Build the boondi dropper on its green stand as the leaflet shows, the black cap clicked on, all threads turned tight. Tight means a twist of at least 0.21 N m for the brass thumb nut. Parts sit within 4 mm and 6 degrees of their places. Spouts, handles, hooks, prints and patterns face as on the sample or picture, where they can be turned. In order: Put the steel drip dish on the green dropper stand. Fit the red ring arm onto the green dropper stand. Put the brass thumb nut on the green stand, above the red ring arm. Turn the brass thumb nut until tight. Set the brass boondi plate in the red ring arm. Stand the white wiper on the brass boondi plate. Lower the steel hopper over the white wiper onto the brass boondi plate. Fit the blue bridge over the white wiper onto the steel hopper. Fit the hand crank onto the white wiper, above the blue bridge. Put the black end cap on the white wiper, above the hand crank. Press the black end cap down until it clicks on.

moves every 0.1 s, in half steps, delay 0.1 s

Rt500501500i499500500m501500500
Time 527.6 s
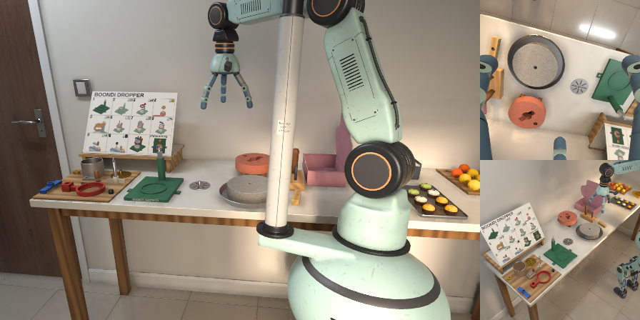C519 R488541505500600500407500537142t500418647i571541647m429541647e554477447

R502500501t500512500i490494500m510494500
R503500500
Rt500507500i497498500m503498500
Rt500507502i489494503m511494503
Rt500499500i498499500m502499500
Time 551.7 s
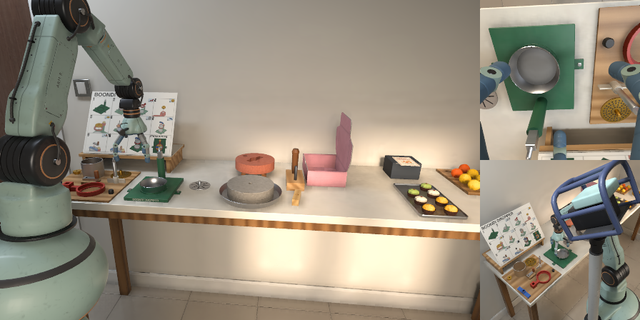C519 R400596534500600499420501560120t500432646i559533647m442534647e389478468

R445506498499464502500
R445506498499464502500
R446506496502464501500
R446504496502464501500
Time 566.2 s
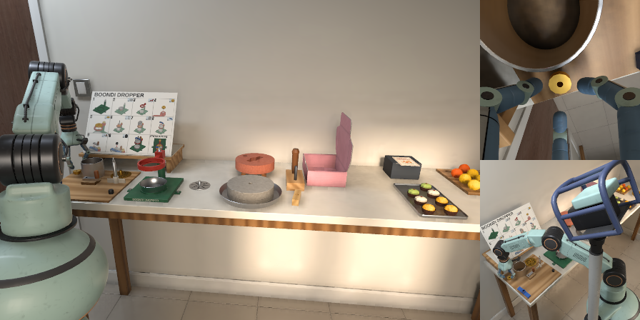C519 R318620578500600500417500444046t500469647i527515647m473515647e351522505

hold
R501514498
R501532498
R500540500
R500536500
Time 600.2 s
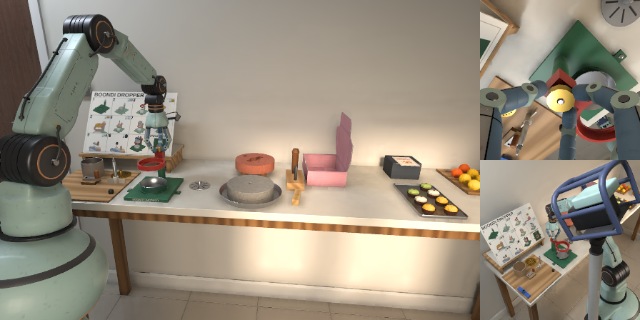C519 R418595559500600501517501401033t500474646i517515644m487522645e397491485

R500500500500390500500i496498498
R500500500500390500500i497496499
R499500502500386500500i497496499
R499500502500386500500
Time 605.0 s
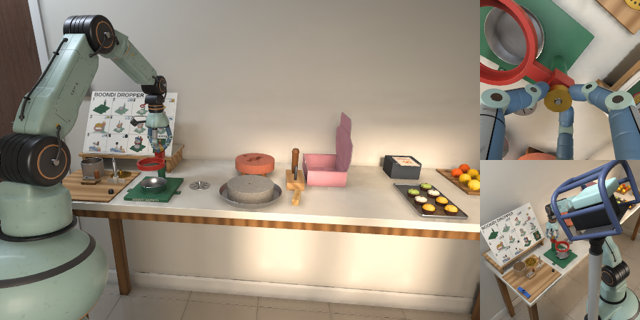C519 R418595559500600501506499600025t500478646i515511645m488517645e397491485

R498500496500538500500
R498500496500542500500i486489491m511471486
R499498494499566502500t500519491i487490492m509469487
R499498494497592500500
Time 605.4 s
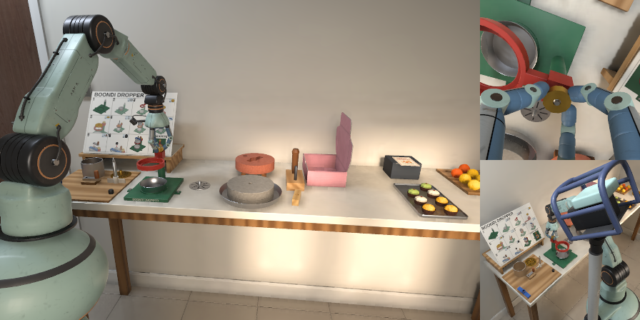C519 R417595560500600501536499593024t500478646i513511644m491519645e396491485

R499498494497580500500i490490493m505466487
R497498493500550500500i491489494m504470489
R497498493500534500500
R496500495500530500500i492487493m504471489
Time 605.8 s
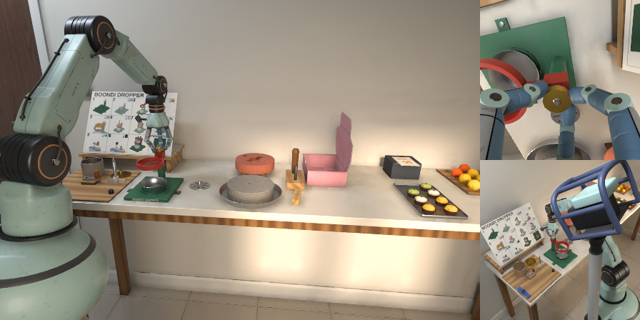C519 R418595560500600500576500565023t500477646i512512645m492516644e397491485

R495500494500530500500
R495498494501532498500m503471490
R493498495501552498500
R493498495500574500500t500521490i493486493
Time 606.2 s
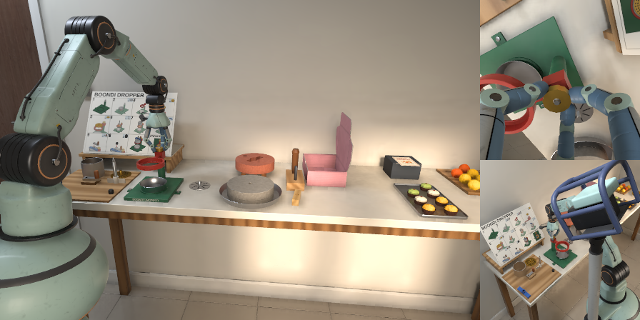C519 R418595560500600500590500544022t500477646i512512644m492515644e397491485

R493498493500586500500t500522489m503472490
R492498494500590500500
R491498496500590500500t500521490
R490498497500588500500
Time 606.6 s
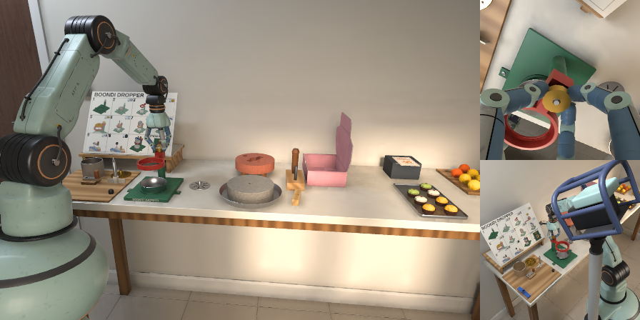C519 R419595559500600500599500484022t500477646i514510644m494516643e397491485

R491498499500568500500
R497500500500478500500i489490493m498471492
hold
hold
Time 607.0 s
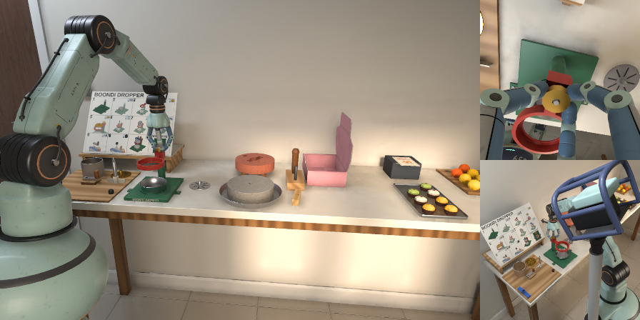C519 R419596559500600500595501467022t500477646i513509644m493515643e397491485

Rt501521489i492488494
hold
R498500499
hold
hold
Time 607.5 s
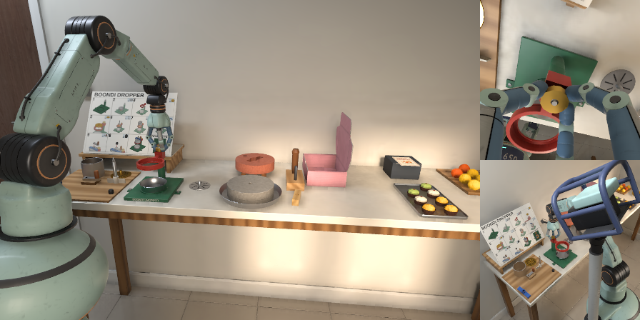C519 R419596559500600500595500469021t500475646i512508644m492514643e397491485

Rt501523489i494489494m501474492
R496500499500494500500t500518492i494493496m502481494
R494498498500466500500t500506498i498497499m501495499
R494498498500434500500t500499500i501500500m499500500
R493500495501410498500t500496500i503500500m498501500
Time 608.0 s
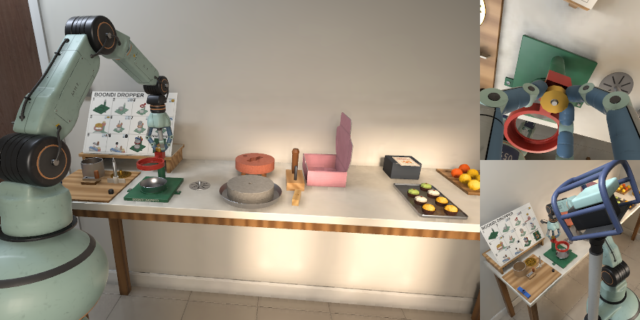C519 R419595559499600500598501478022t500475646i512509644m491515644e397491485

R495500497501396498500t500495500i505500500m497502500
R496500499500390500500t500494500i511502501m488503502
R497500500500398500500t500498500i512502501m487501502
R500500500500434500500i511503501m489499502
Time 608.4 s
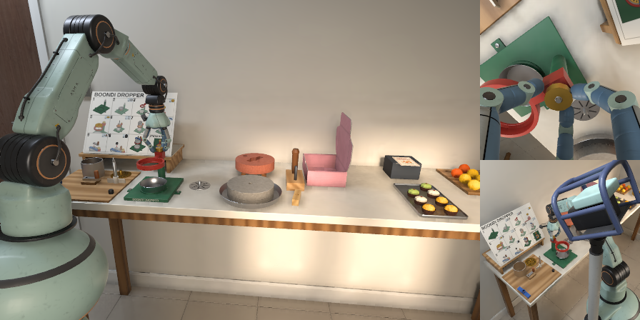C519 R418595559500600501588500547033t500470647i518513645m487517644e397491485

Ri504501501m493498501
Rt500501500
R500500500500500500500
Ri499500500
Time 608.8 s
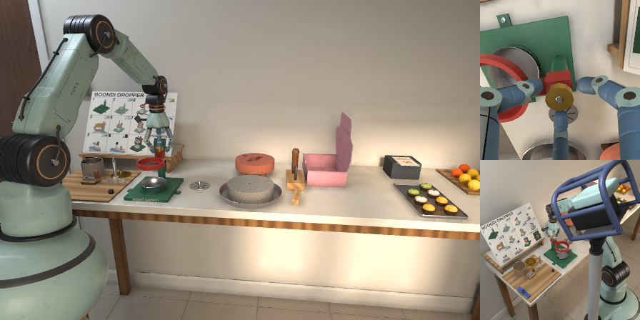C519 R418595559500600501571500571044t500470647i527515647m475515646e397491485

Rt500504500i496498500m503498500
Rt500505499i493497498m506496498
R497500500t500504500i496498500m503498500
Rt500504500i496498500m503498500
Rt500504501m502499501
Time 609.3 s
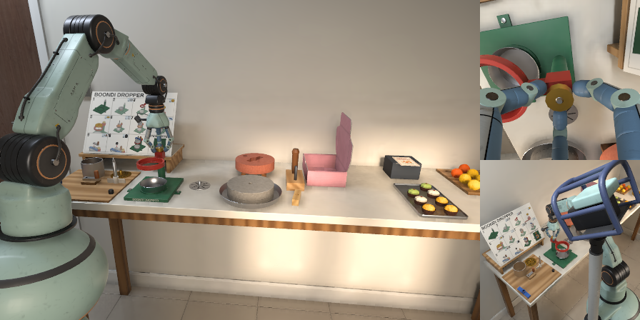C519 R418595559500600501571500571034t500474646i522512646m479512646e397491485

Rt500504500i496498500m503498500
Rt500499500i496498500m503498500
Rt500504499i496498499m503498499
Rt500511496i489493495m511494495
Rt500517492i482490489m517490490
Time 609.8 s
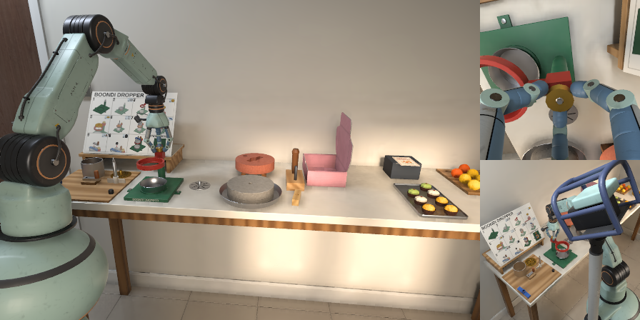C519 R418595559500600501571500571028t500477647i519511647m482510646e397491485

Rt500515494i484490491m515491492
Rt500513494i485491491
Ri485491492m514492493
hold
Rt500515493i483490490m516491491
Rt500518491i479488487m520489488
R503498500500506500500t500519491i478487487m521488488
R503498500500514500500
R503498500500516500500i478487486m520488488
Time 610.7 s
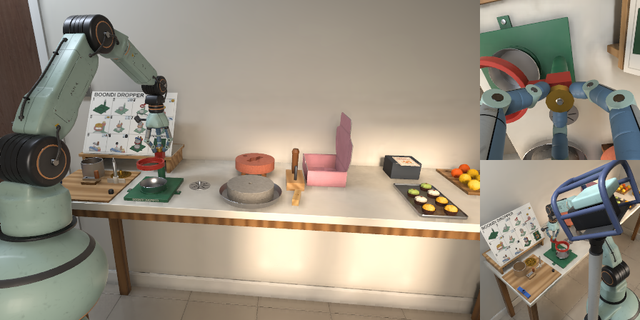C519 R418595559500600501572500569025t500479646i518510646m483510645e397491485

R500498500500516500500
R500498500500516500500
R502498501500516500500
R502498501501516498500i476490486m517486488
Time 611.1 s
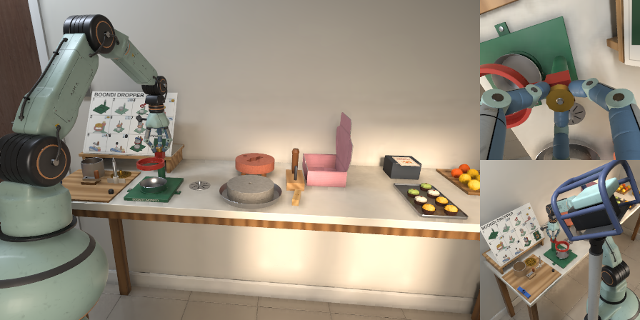C519 R418595559499600501580500560025t500479646i519508646m485511645e397491485

R500498500501516498500
R500498500500512500500i475492486m516484488
R502498501500510500500
Ri474494486m516483488
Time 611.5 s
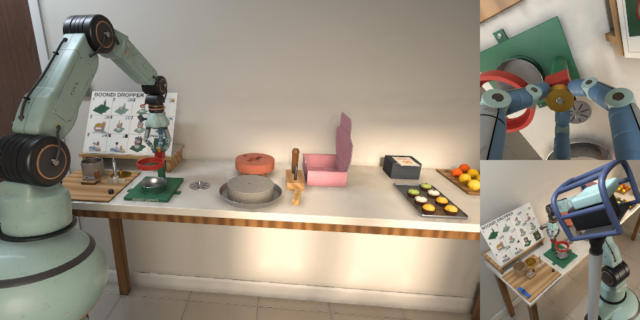C519 R418595559500600500585500552025t500479646i520507646m485512645e397491485

R500498500501506498500
R500498500501508498500i474495486m515482488
hold
R500498500500506500500i473496486m514480488
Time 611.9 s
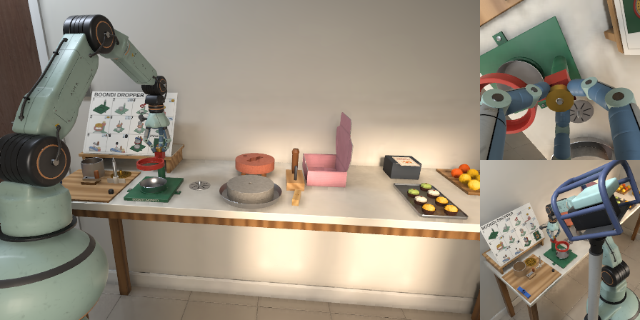C519 R418595559500600500588500548025t500479646i520507646m485512645e397491485

R501498498500508500500
R500500500500498500500
Ri473497487m514479488
hold
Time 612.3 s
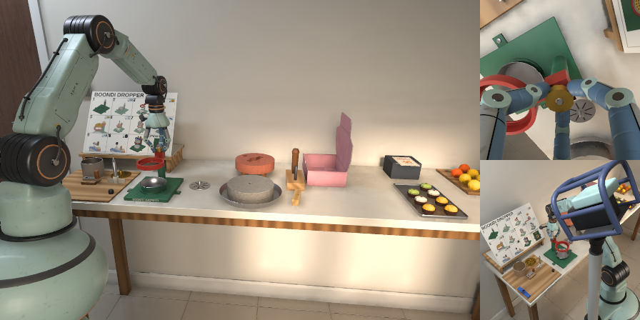C519 R418595559500600500588500547025t500479646i519507645m485512645e397491485

Ri474498487m515478487
hold
Rt500512495i483496492m512487492
Rt500503499i496499499m503496499
Rt500498500i501501500m499501500
Rt500496500i503502500m497502500
Rt500493500i505504500m494503500
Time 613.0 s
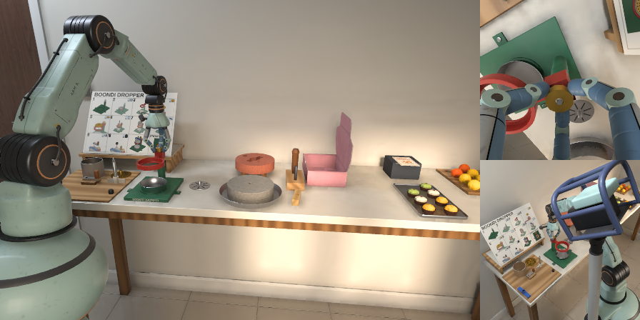C519 R418595559500600500588500548028t500477646i521507646m483513646e397491485

Rt500493500i506507500m492502500
Rm493501501
Ri502504501
R500494500
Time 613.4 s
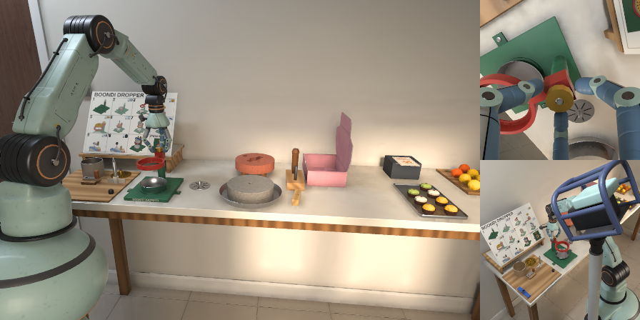C519 R418595559500600500588500548043t500470646i526514646m476515646e397491485

R500474500
R494454501500496500500
R479444505500488500500
R462452512500478500500t500504500i495498500m504497500
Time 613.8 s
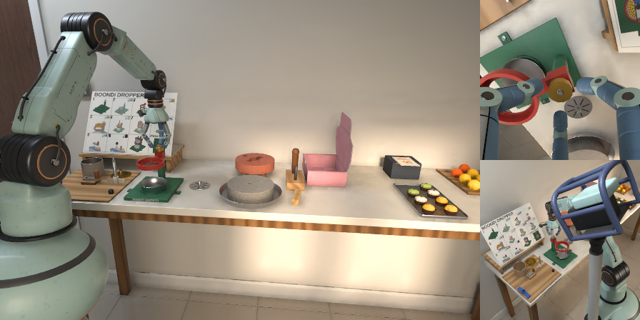C519 R417589559500600500587500550044t500470646i526515647m475515646e396489483

R450490515500470500500
R443522518500466500500t500504500i495497500m504497500
R442538520500464500500t500504500i497498500m503498500
R442540520500464500500t500503499i495497498m505497498
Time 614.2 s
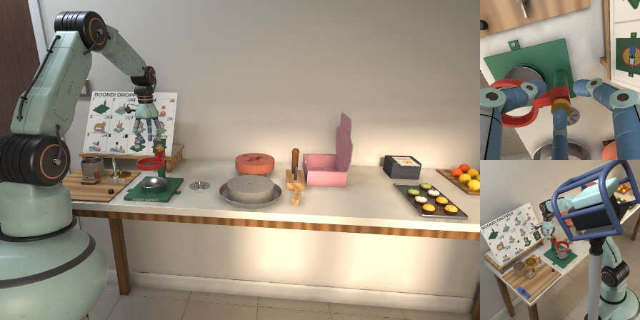C519 R406588563500600500573500568035t500474646i522512647m479512647e392489483

R443540518500464500500t500500501i499499500m501499500
R440540518502464501500t500503499i495497498m504497498
R442538520502464501500t500500501i501501501m499501501
R442538520500464500500t500501500
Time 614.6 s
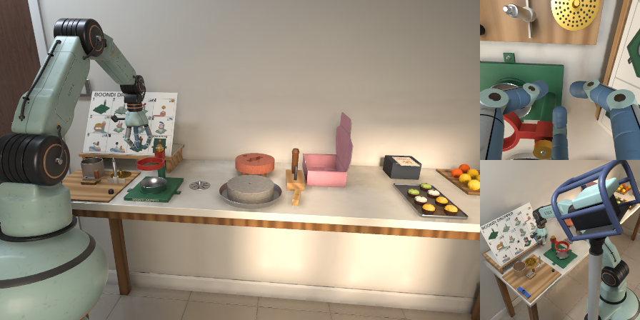C519 R393597567500600500552500585027t500477646i518510646m482510645e388493489

R442538520500464500500
R441540517502464501500
R441540517502464501500
R443538518500466500500
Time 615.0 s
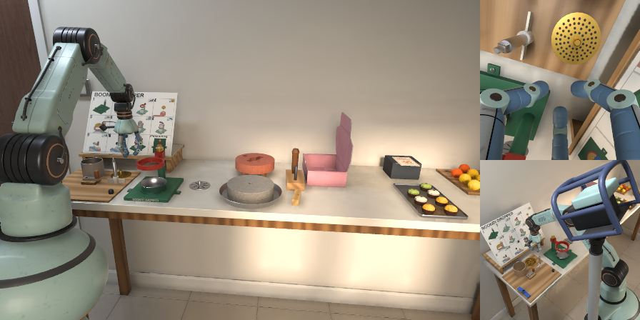C519 R380605571500600501527499596030t500477646i520512647m481512646e383498494

R446542518500466500500
R451544517502470501500
R471542509502484501500
R488536503500494500500
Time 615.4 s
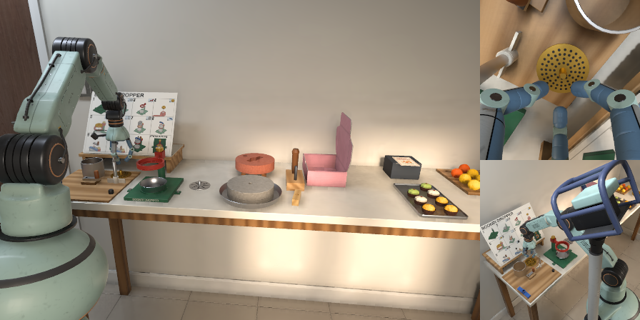C519 R369614575500600501504499600030t500477646i520512647m481512646e377504500

R497520500
hold
R501500498
hold
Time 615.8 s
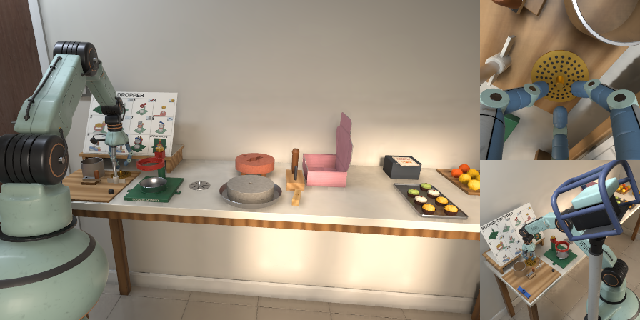C519 R369618575500600501503499600030t500477646i520512647m481512646e376507502

R502506501
R500524500500498500500
R500540500
R500544500
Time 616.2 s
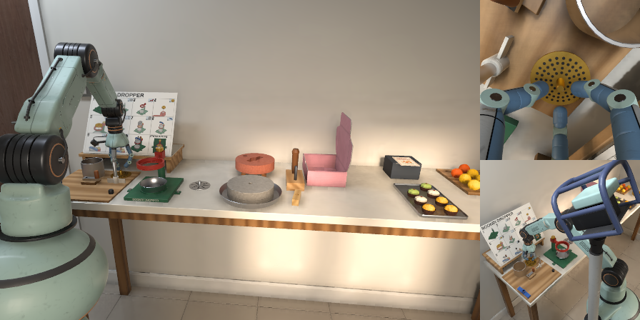C519 R369621575500600500502500600030t500477646i520512647m481512646e376508503

R500536500
R500520500
hold
Rt500505500i496498500m504497500
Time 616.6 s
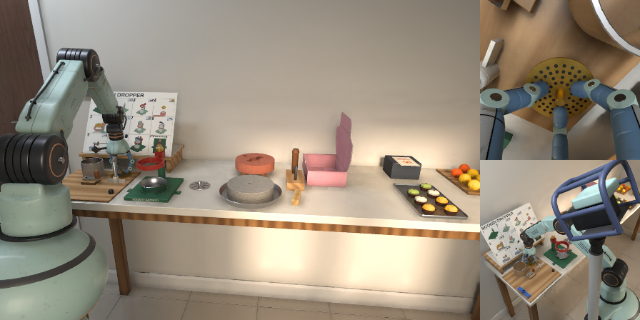C519 R369627575500600501502499600030t500477646i519511647m481511646e376512505

hold
Ri496497500
Rt500505500i496497500m504498500
Ri496498500m504498500
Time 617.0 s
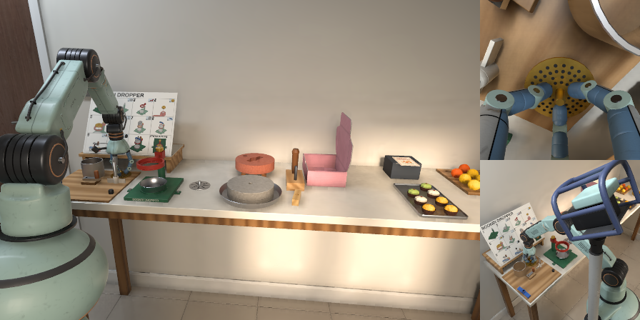C519 R369627575500600501502499600021t500482646i516509647m484509646e376512505

Rt500505500i496498500m504498500
Rt500505500i495498500m504498500
Rt500505500i496498500m504498500
Rt500499500i495497500m504498500
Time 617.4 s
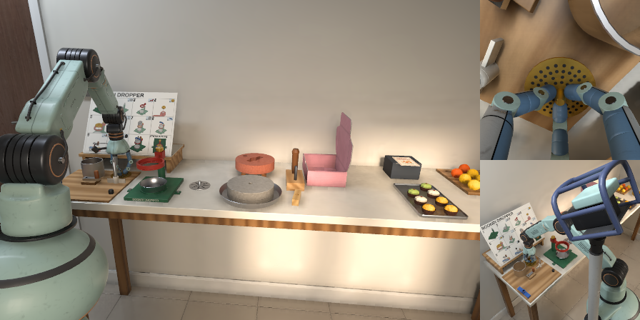C519 R369627575500600501502499600011t500487647i512507647m488507647e376512505

Rt500499500i500500499m504497500
Rt500503498i497498498m503499498
Rt500513494i487493492m512493492
Rt500520489i477487485m520489485
Rt500522487i474484480m524486481
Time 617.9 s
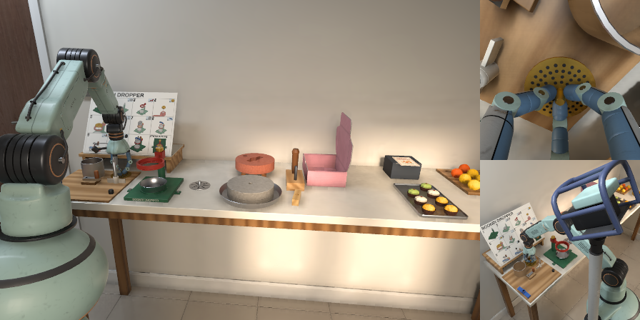C519 R369627575500600501502499600008t500488646i511507646m491505646e376512505

Rt500521488i475484481
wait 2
R500478500
R500452500
R501422498
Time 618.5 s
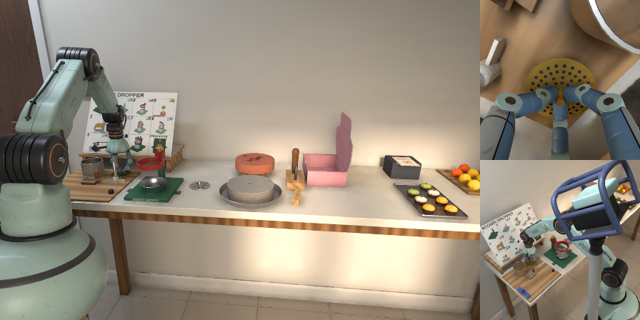C519 R369624575500600501502499600006t500489646i510507646m492505646e376511505

R503406495
R513396489
R526402477
R547418462
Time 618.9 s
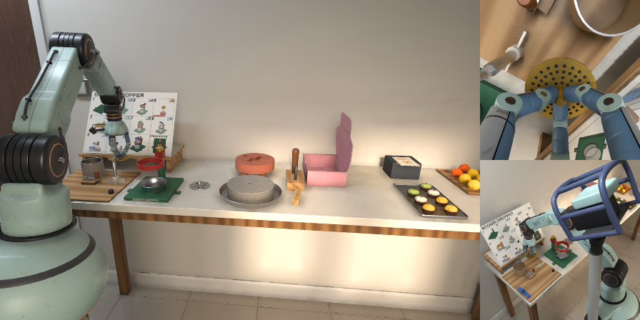C519 R371604573500600501502499600006t500489646i510507646m492505646e377501497

R562436448
R573460439
R579480434
R583492432
